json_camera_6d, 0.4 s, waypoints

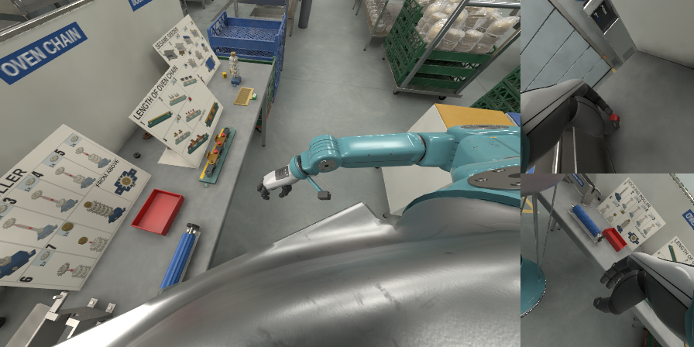R 46 69 565, 0 53 85, -100 -1 1, 30, tips 15 24 124, 24 69 126, 6 69 125. L -713 692 300, 0 53 85, 24 -82 51, 7, tips 15 -31 125, 15 -63 126, 6 -44 74. Base. Camera 642, 0 -53 -85
{"right": {"position": [0.046, 0.069, 0.565], "rotation": [-0.011, 0.848, -0.530, -1.000, -0.008, 0.008], "gripper": 0.030, "thumb": [0.015, 0.024, 0.124], "index": [0.024, 0.069, 0.126], "middle": [0.006, 0.069, 0.125]}, "left": {"position": [-0.713, 0.692, 0.300], "rotation": [-0.972, -0.198, 0.128, 0.236, -0.825, 0.514], "gripper": 0.007, "thumb": [0.015, -0.031, 0.125], "index": [0.015, -0.063, 0.126], "middle": [0.006, -0.044, 0.074]}, "base": [0.000, 0.000, 0.000]}

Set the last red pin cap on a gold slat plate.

{"right": {"position": [0.046, 0.069, 0.565], "rotation": [-0.011, 0.848, -0.530, -1.000, -0.008, 0.008], "gripper": 0.030, "thumb": [0.016, 0.025, 0.124], "index": [0.024, 0.069, 0.126], "middle": [0.006, 0.069, 0.125]}, "left": {"position": [-0.713, 0.695, 0.306], "rotation": [-0.972, -0.200, 0.127, 0.237, -0.824, 0.515], "gripper": 0.000, "thumb": [0.016, -0.039, 0.123], "index": [0.016, -0.054, 0.124], "middle": [0.006, -0.044, 0.072]}, "base": [0.000, 0.000, 0.000]}
